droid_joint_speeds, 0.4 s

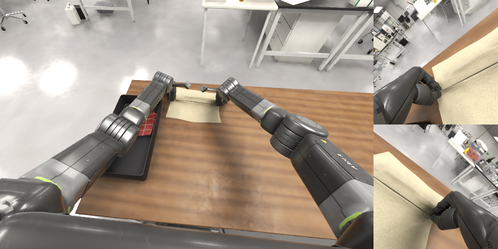R joints 62 8 -75 40 37 -46 48, 665 -98 19, 0 1 -100, 100 -4 0, 0, tips 14 43 123, 22 50 126, 4 50 125, -13 47 122, -27 49 109. L joints 53 2 -29 35 11 -48 21, 680 144 19, 0 0 -100, -100 -2 0, 0, tips 16 -40 124, 22 -53 126, 6 -50 126, -13 -47 122, -28 -49 109. Torso joints 368. Base. Head 6 54. Camera 66 7 650, 58 6 -81, 10 -100 0

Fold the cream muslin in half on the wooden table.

[0.03, 0.09, 0.02, 0.22, -0.02, -0.14, 0.05, 1.00, 0.000, 0.000, 0.000, 0.000, 0.000, 0.000, 0.000, 0.000, 0.000, 0.000, 0.000, 0.000, 0.000, 0.000, 0.000, -0.03, 0.05, 0.01, 0.24, 0.00, -0.18, 0.01, 1.00, 0.000, 0.000, 0.000, 0.000, 0.000, 0.000, 0.000, 0.000, 0.000, 0.000, 0.000, 0.000, 0.000, 0.000, 0.000, 0.000, 0.000, 0.000, 0.000, 0.00, 0.00]
